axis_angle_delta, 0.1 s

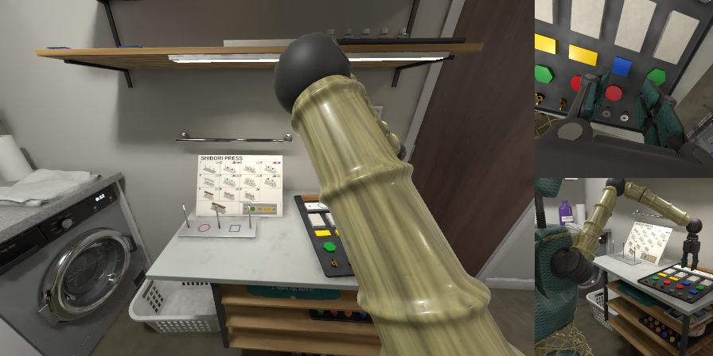R 639 -531 129, -1 0 -100, -10 -99 0, 48. Base. Camera 141 -17 540, 89 -16 -43, -18 -98 0

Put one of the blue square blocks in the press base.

position: 2.4 0.7 -3.3; rotation: -0.10 -0.69 -0.72 0.7
